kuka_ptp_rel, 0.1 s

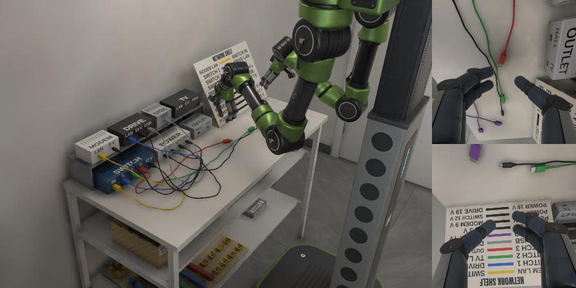R joints -3 -4 128 -42 -97 -94, 497 -278 970, 44 0 -90, -1 100 0, 25, tips 0 -21 146, 12 20 146, -12 21 147. L joints -26 10 105 -3 -74 -167, 530 -6 908, -2 -10 -100, 97 -25 1, 31, tips 0 25 146, 12 -23 146, -12 -23 147. Torso joints 642. Base. Camera -378 1372 1764, 49 -71 -51, -81 -58 3

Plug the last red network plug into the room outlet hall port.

R: GRIP(24.9)
L: PTP_REL {A1 0.01, A2 -0.29, A3 -0.82, A4 -0.02, A5 1.10, A6 0.06}
L: GRIP(31.2)
